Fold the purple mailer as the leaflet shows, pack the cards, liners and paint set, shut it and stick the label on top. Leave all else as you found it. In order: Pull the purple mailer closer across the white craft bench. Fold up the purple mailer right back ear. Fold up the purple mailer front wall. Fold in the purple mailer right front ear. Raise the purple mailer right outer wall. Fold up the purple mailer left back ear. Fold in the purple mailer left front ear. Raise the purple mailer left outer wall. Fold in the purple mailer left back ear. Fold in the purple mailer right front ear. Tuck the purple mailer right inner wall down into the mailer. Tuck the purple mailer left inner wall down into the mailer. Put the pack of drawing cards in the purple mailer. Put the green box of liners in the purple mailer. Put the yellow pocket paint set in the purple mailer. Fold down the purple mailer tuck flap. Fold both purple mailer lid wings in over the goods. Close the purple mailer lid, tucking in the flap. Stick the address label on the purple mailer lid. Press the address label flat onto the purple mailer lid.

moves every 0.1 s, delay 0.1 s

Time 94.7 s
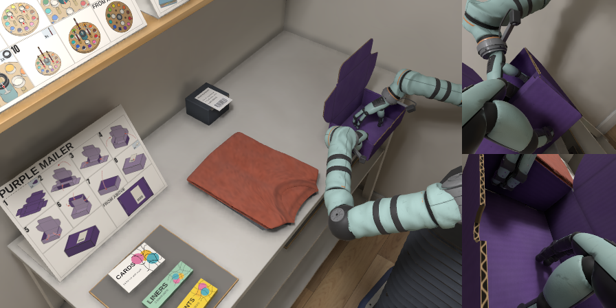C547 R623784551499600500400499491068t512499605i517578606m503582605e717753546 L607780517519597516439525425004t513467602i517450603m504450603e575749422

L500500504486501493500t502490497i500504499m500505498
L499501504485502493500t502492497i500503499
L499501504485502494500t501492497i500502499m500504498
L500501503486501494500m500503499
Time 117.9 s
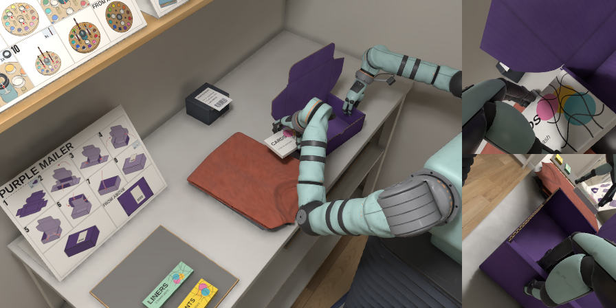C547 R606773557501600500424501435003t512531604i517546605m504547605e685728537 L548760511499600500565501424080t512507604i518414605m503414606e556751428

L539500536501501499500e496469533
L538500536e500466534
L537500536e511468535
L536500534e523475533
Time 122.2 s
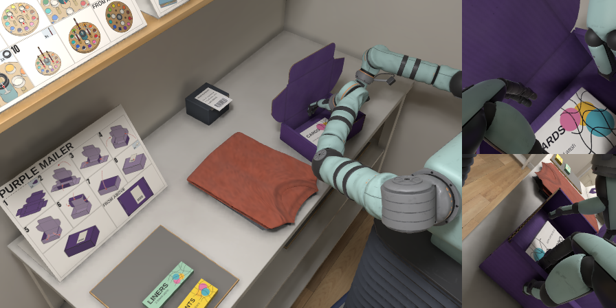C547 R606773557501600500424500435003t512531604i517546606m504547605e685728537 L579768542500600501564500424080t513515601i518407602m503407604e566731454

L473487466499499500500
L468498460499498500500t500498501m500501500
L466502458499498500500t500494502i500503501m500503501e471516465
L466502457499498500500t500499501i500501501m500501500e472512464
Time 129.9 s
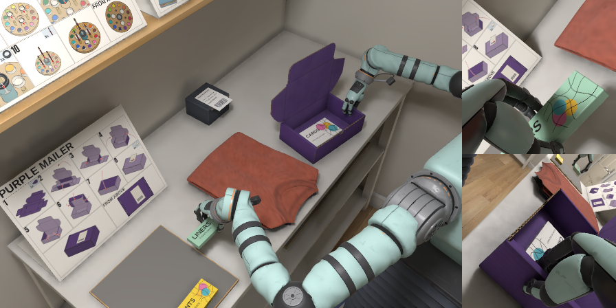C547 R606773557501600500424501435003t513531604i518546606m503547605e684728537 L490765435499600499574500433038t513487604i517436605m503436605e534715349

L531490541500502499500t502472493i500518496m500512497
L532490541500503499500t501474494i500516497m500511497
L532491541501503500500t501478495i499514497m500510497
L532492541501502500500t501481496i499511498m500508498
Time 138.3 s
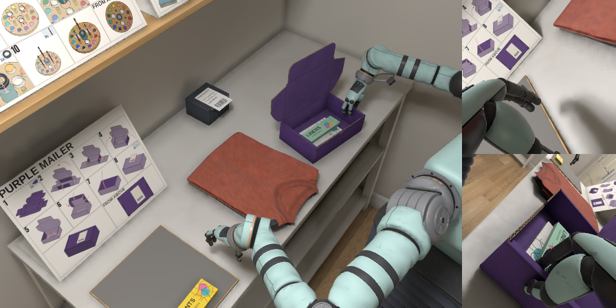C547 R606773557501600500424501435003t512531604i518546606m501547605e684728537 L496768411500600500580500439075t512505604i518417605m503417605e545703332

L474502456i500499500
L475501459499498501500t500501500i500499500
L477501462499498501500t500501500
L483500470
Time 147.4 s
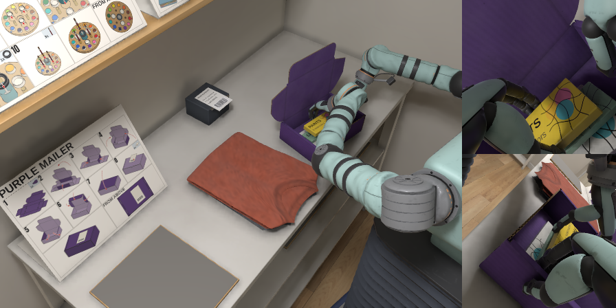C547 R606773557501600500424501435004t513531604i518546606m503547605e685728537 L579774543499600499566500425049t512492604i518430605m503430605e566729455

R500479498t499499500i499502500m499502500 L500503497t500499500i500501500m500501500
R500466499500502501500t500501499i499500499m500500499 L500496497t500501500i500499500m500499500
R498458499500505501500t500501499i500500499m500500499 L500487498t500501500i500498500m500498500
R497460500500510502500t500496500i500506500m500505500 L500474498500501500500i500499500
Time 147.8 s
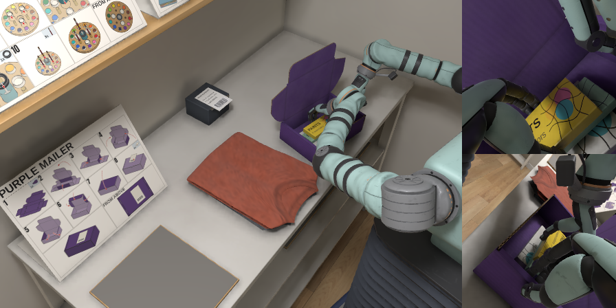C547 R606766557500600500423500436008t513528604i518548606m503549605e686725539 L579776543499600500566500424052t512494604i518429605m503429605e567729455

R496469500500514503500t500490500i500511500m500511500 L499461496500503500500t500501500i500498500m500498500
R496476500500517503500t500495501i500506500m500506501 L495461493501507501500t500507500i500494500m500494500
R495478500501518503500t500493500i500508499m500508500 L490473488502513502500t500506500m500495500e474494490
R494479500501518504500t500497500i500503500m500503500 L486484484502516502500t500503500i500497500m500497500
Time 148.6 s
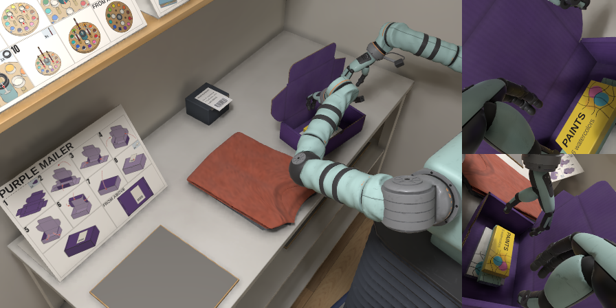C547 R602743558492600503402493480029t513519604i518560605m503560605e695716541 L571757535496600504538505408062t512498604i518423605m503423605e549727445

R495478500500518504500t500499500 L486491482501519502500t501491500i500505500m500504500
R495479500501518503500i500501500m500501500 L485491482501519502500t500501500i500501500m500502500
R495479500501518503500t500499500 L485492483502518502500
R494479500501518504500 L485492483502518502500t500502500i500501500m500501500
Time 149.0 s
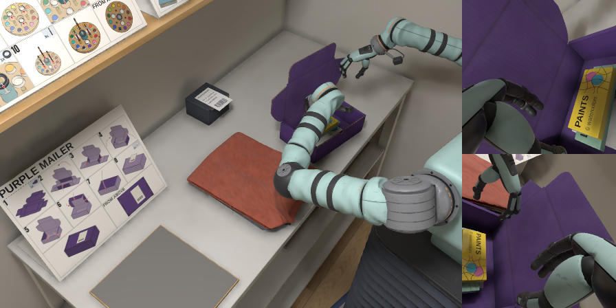C547 R600734559488599507401488508030t512518604i518561605m503561605e698711542 L565754528493599508510509401051t513491604i518428605m503427605e538726435

R495479500500518504500 L485491483502518502500
R495478500500518504500t500499500i500501500 L486491483502518502500t500498500
R495479500501518503500 L485492482501519503500t500491500i500505500m500503500
R495479500501518503500m500501500 L485491482501519502500t500499500i500500499m500500501
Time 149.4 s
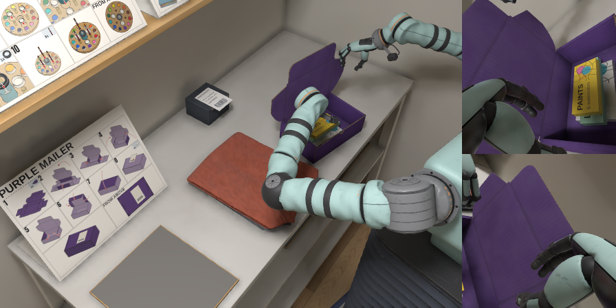C547 R598726560485598510407483531031t512518604i518561605m503562605e696706543 L560751522493599513486512402052t513493604i518428605m504428605e531724425

R494478500500519504500 L485491483502518502500t500491500i500506500m500504500
R494479500500518504500t500499500 L486491483502518502500t500501500i500501500m500502500
R494479500501518503500 L486491483502518502500t500497500i500503501m500501500
R487479500501517503500 L485492484502518502500t500502500i500501500m500503500
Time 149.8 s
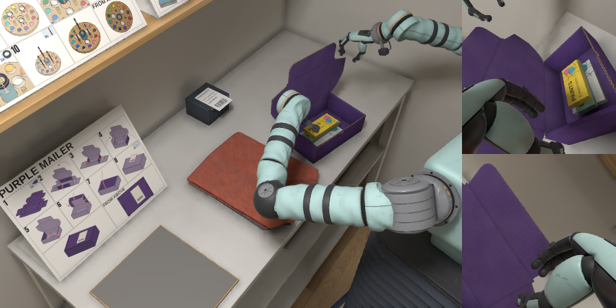C547 R595716561483597515422477558033t512517604i518562605m503562605e691701545 L552747514493598519455514412042t513486605i518433605m504431605e526721416

R472479501501513503500 L485492484502518503500t500501500m500502500
R461484501500509501500t501500500m500499500 L486492486503518503500t499500500m500501500
R458492501 L488492490505517504500m500502500
R466500502i500499500 L489492495507516505500t500499500
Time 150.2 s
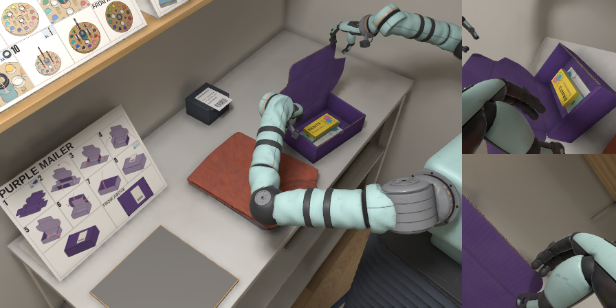C547 R584709562484597519437475573034t512516604i518562605m503562605e676697545 L546744507495597525432515428042t513488605i518434605m504433605e524719411

R481510502501500501500t500508499i500495500m500498500 L492492501510514506500
R494516503t500502500i500499500 L495492505512512506500
R499518503t500504500i500496500m500495500 L497492507513512506500
R499514503t501509498i499494499m500496499 L497493508513511506500
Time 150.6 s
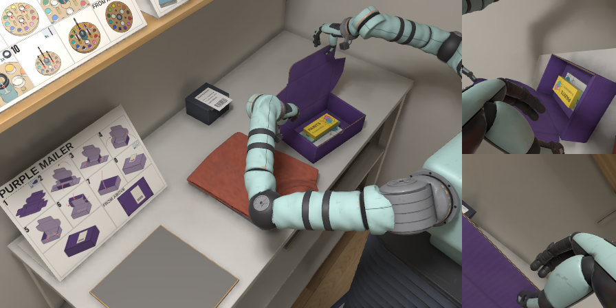C547 R573712563484597520437475574027t513520604i518559605m503561605e666699544 L542741508494592540417517447040t513487605i518434605m504434605e524721410

R499507501t500500501i500499500m500499500 L496494509513511506500
R500501499t500505499i500497499m500498499 L495494508514511506500
Rt501515495i500490497m501493498 L494494508514511506500
Rt500502499i500499500m500499500 L495493508514511506500
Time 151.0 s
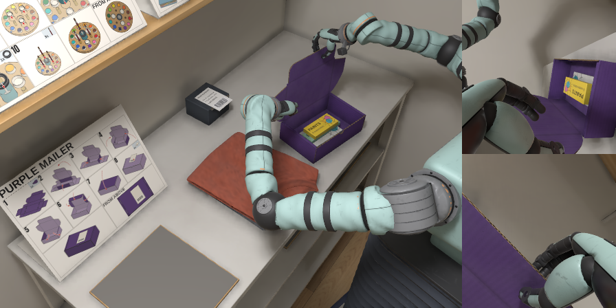C547 R572717564484597520437474574022t513523604i518557605m503557605e666702543 L539738513495581559407518467040t513487605i518434605m504434605e526725412

Rt499495501i500503501m500501501 L495493509514511506500
Rt499490503i500506502 L495494509513511506500
L496494509513511506500
L496497511512510505500t500499500i500501500m500501500
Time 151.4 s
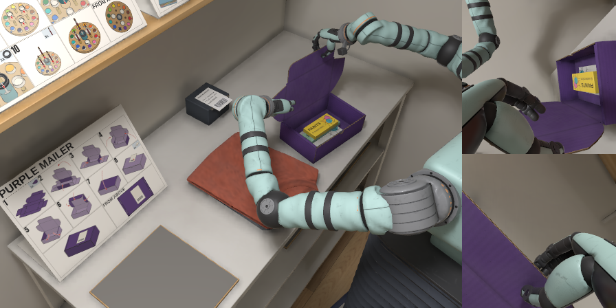C547 R572717564484597520437474574019t513524604i518556605m503556605e666702543 L537735517500567574402514487040t513487605i518434605m504434605e529728416

L498503515508506503500t501491499i500506500m500503500
L500506515504503502500t500499500i500501500m500501500
L501503507t500490498i500507499m500504499
Lt499503500i500499500m499500500
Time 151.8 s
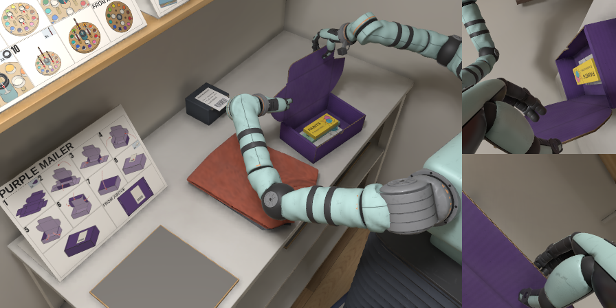C547 R572717564484597520437474574022t513522605i518556605m503556605e666702543 L535736524506557582401510500033t513482604i518437605m504436605e532729423

Lm500499500
L501498499t500505501m500499501
Lm500499500
hold
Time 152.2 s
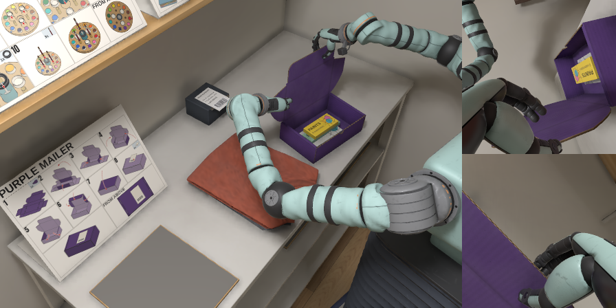C547 R572717564484597520437474574022t513522605i518556605m503556605e666701543 L536737524505557582400510499035t512485604i518437605m503436605e533729423

R502499500 L502498500
hold
hold
R501498499
hold
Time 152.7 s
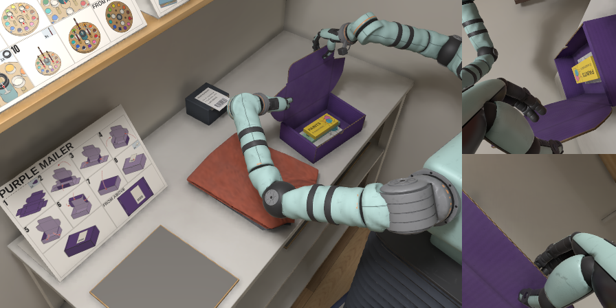C547 R573717564484597520437474574022t513522605i518556605m503556605e667702543 L536736525505557582400510499036t513485605i518437605m503436605e533729424

Re497504499 L501499499
R500498499e493516496
Re487528492
Re484533489
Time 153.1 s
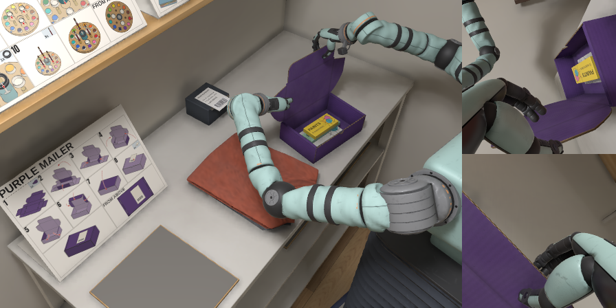C547 R573716564484597520437474573022t513522605i518556605m503556605e665705543 L536737525505557582400510499036t513485605i518437605m503436605e533729424

Re482534486
Re481532483
Re485522487
hold
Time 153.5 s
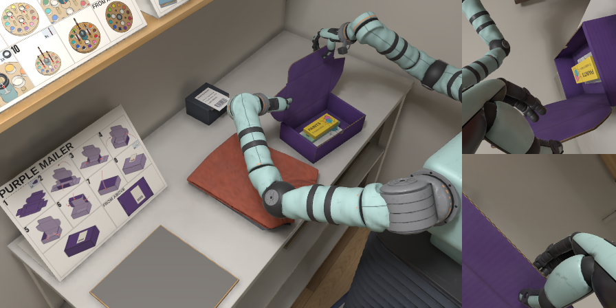C547 R573717564483597519437475574022t513522605i518556605m503556605e658719537 L536737525505557582400510499036t513485605i518437605m503436605e533729424

hold
R502498499
hold
Rt500503500i500498500m500498500
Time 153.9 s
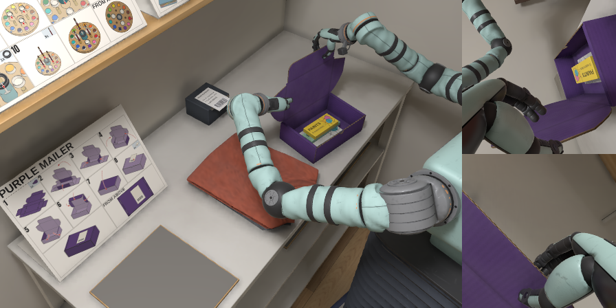C547 R573717564484597520437474574022t513522605i518556605m503556605e657721536 L536737525505557582400510499036t513485605i518437605m503436605e533729424

Rt500506500i500496500m500495500
Ri500496500
Rt500505500i500495500m500495500
Rt500505500i500495500m500495500
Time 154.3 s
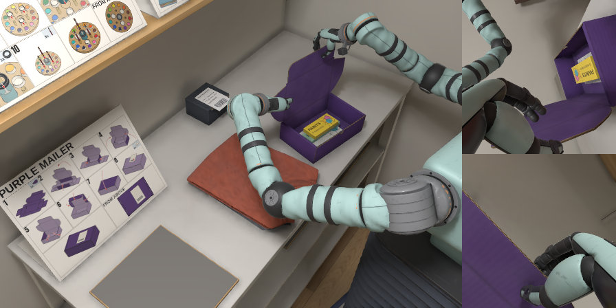C547 R573717564484597520437474574013t513527605i518553605m503552605e657721536 L536737524505557582400510499036t513485605i518437605m503436605e533729424

Rt500505500i500495500m500495500
Rt500505500i500495500m500495500
Rt500505500i500495500m500495500
Rt500505500i500495500m500495500
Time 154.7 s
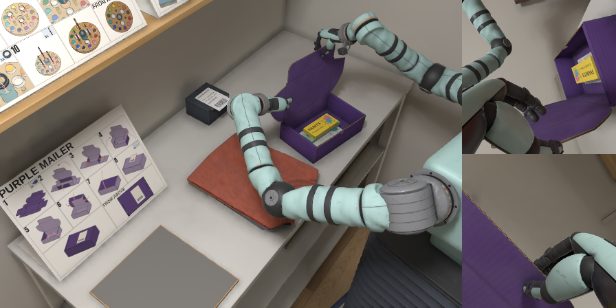C547 R573717564484597520437474574003t513532605i518547605m503547605e657721536 L536737525505557582400510499036t513485605i518437605m503436605e533729424

Rt500505498i500495499m500498499
Rt502520491i499488494m501494496
Rt504532481i498480488m501489493
Rt506536476i498477486m501487492
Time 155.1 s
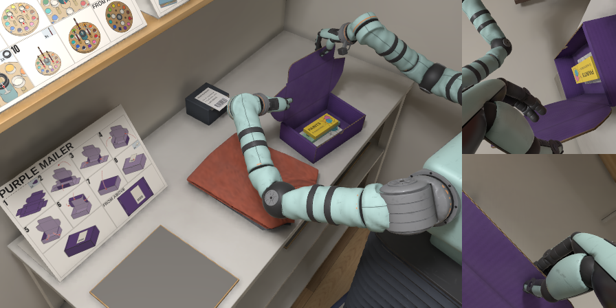C547 R573717564484597520437474574000t513534604i518544605m504545605e657721536 L536737524505557582400510499036t513485605i518437605m503436605e533729424

R502498499504500503500t505535477
R504499498508500507500t505534478i498476486m501486492
R507500497510500509500
R508502498512500511500
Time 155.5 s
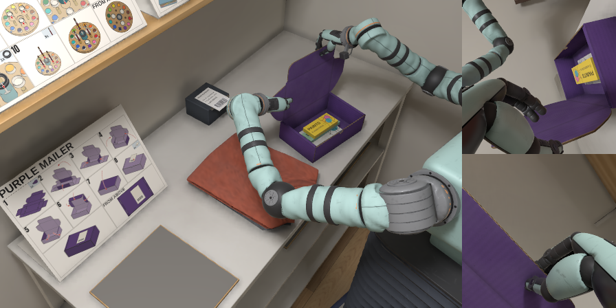C547 R573717564477594527439465571000t513536604i517545605m503545605e660723536 L536737524505557582400510499036t513485605i518437605m503436605e533729424

R506505498514500512500
R505508496514500511500
R504512496513500511500
R503515498513500511500
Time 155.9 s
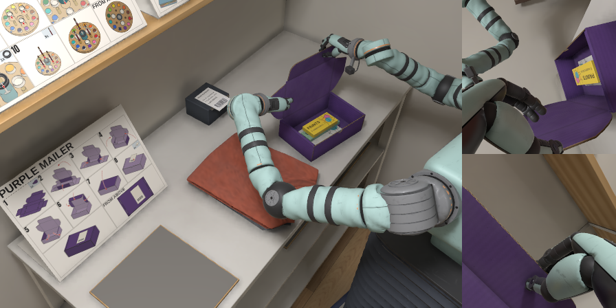C547 R576718563462581545448441562000t513537603i517546605m502545605e669731534 L536736524505557582400510499036t513485605i518437605m503436605e533729424

R503520499513500511500
R502525499513500511500
R502527500513500511500
R502525500513500511500
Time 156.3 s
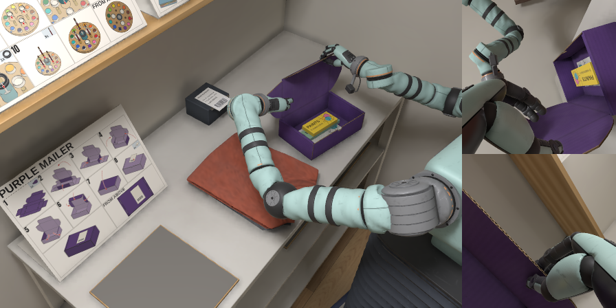C547 R577723562449562560460421547000t513538603i517547606m502547605e677740530 L536736524505557582400510499036t513485605i518437605m503436605e533729424

R501524501513500511500m502486492
R501524501513500511500
R500523501511499509500e503513486
R500520501508499507500t504528484i499479489m500487494e501509490
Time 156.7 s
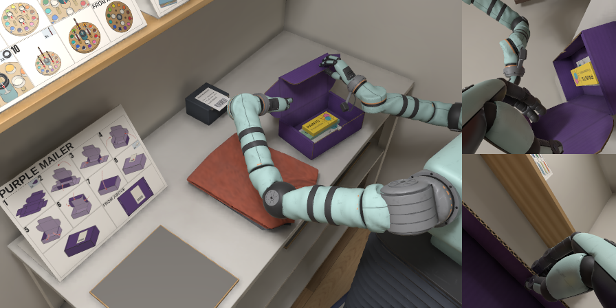C547 R577730562440538571475407529000t513536603i518547606m504548605e682749523 L536736524505557582400510499036t513485605i518437605m503436605e533729424

R501511498502499502500t501511496i499491497m500494498
R504501496496500497500t500499500i500500499m500499500
R507493494493501495500t501498500i501500500m501500500
R507489493493500495500t500500499i501498499m501498499
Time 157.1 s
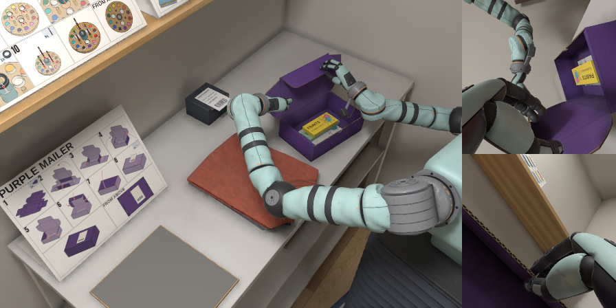C547 R578732561439534572477406525002t513535604i517549606m503549606e683751520 L536737525505557582400510499036t513485605i518437605m503436605e533729424

R507487492495500496500t500500499i500499499m500500499
R507485492496500496500t500498499i500501499m500502499
R507485492496500497500t500490500i499508499m500509499
R507486492496500497500t499494501i500505500m500505500
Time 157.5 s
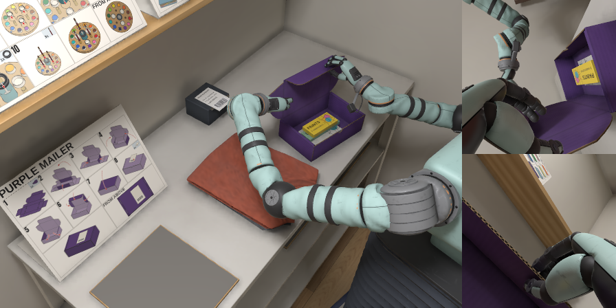C547 R581727557441543569472410532004t513533603i518550605m503550605e685750522 L536737524505557582400510499036t513485605i518437605m503436605e533729424

R512484487497500498500t499490501i500509500m500507500e503496504
R517482482498500499500t500495501i500504500m500502500e507498502
R522486484494499496500t500493500i500505500m500504500e511497501
R524490489489497493500t500496500i500501500m500501500e513493504
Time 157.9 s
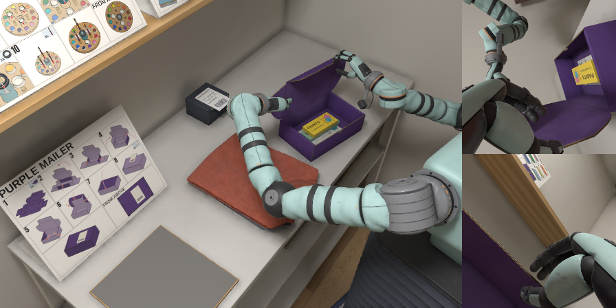C547 R586721551443549566468413537021t513524604i518558605m503557605e687749523 L536737525505557582400510499036t513485605i518437605m503436605e533729424

R522495495487496491500t500495500i500502500m500503500e514489508
R519499501486495490500e513487511
R517501503485495490500t500497500i500502500m500503500e513484512
R517501503485495490500t500497500i500502500
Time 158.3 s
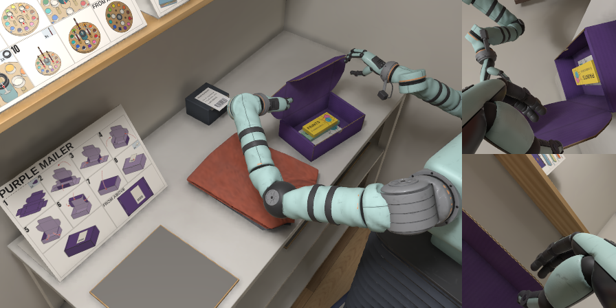C547 R596720550447568550454427550029t513519604i518560605m503560605e693745526 L536737524505557582400510499036t513485605i518437605m503436605e533729424

R517500503485495490500t500498500
R517501503485495490500t500498500i500502500m500502500
R517501503485495490500
R517501503485495490500t500498500i500502500m500502500
